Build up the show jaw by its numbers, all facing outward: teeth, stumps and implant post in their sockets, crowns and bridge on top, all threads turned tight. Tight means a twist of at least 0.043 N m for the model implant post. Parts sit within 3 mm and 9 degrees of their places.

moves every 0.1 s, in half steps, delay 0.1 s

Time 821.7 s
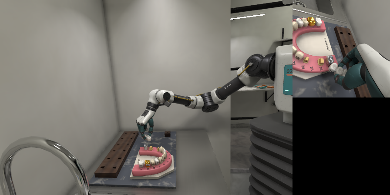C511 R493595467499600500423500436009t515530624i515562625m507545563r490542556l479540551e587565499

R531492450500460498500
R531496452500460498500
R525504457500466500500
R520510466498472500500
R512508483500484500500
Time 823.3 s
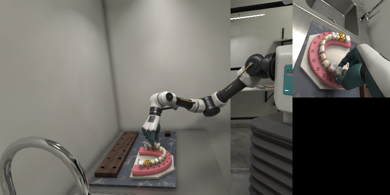C511 R502600454498600500453499412009t515530624i515562625m507545563r490542556l478541551e587570494

R504508498
R502508498
R502508498
R502508498
R502506500
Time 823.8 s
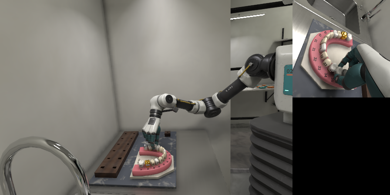C511 R502603454498600500453499412009t515530624i515562625m507545563r490542556l478541551e587571493

R502502500
R502496498
hold
hold
hold
hold
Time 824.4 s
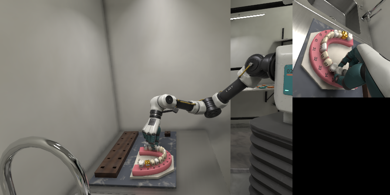C511 R502603454498600500453499412009t515530624i515562625m507545563r490542556l478541551e588572493

hold
R502498500t501511497i502490497r500501500
Rt500503499i500497499
Rt500499500i500501500r500499500
Rt500496500i500503500r500499500
Rt500495500i500504500
hold
Rt500498500i500504500m500499502r500500502l500499501
Rm500499506l501498505
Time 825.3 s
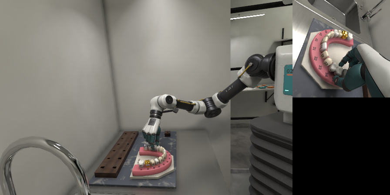C511 R502604454498600500453500412017t515524624i515567625m507545563r490541556l478541551e588572493

R502492498t500494500i500508500r500499506l500499504
R502476498500500502500t500485500i500515500m500500506r500499504
R500456498502498504500m500500506l500500505
R492438499505498511500r500500502
R482430502510496519500t500496500r500500502l501499504
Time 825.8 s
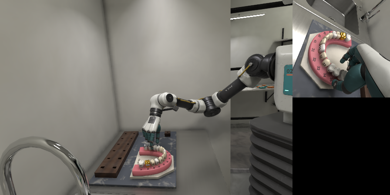C511 R502598454496600501454499411037t515511624i515583625m507543572r490540561l478539557e587569495

R474428505513496523500r500500502
R474434505512496521500r500500502
R478446502510496517500r500500502
R486460502507496513500r500500502
R494478501
